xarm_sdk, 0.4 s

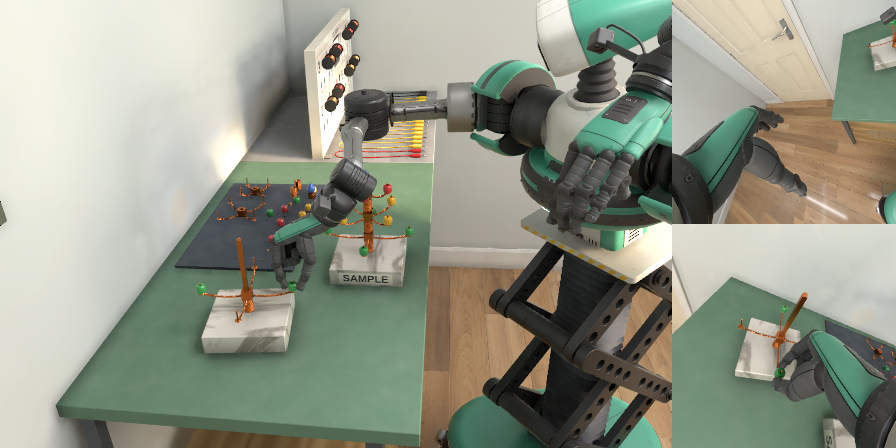R 617 -164 921, 19 16 -97, 65 -76 1, 7, tips 15 30 124, 16 60 126, 7 45 63, -10 43 56, -22 42 51. L 401 269 1187, 0 0 -100, -100 0 0, 96, tips 15 12 123, 21 -106 124, 4 -106 125, -13 -107 122, -28 -104 102. Base. Camera 995 698 1537, -43 -77 -47, -86 51 -6
right.set_servo_cartesian([616.9, -164.4, 921.4, 179.6, -14.4, 40.7])
right.set_gripper_position(66)
right.move_thumb(15.0, 30.2, 124.5)
right.move_index(15.5, 60.4, 126.1)
right.move_middle(6.8, 44.7, 63.0)
right.move_ring(-10.5, 42.6, 55.9)
right.move_little(-22.0, 41.6, 51.1)
left.set_servo_cartesian([400.7, 268.8, 1187.0, -180.0, 0.1, -90.0])
left.set_gripper_position(850)
left.move_thumb(15.1, 12.0, 123.1)
left.move_index(21.1, -105.7, 124.2)
left.move_middle(4.0, -106.2, 125.3)
left.move_ring(-12.5, -106.9, 121.5)
left.move_little(-28.1, -104.4, 102.2)
base.move(0.0, 0.0, 0.0)

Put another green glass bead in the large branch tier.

right.set_servo_cartesian([605.3, -185.1, 945.8, 179.6, -14.4, 40.2])
right.set_gripper_position(153)
right.move_thumb(14.9, 23.1, 124.4)
right.move_index(14.6, 69.4, 126.0)
right.move_middle(6.8, 42.7, 67.0)
right.move_ring(-9.5, 39.6, 58.9)
right.move_little(-22.0, 41.6, 54.1)
left.set_servo_cartesian([400.7, 268.7, 1187.0, -180.0, 0.1, -90.0])
